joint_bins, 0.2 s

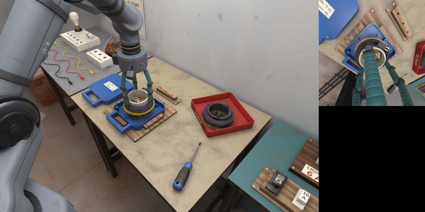R joints -32 35 45 91 -13 51 -85, 604 63 95, -1 0 -100, 93 -37 -1, 86. Torso joints 799. Base. Camera 106 -282 594, 65 33 -68, 42 -91 -4

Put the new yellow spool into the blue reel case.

127 130 134 130 131 118 130 153 128 128 128 128
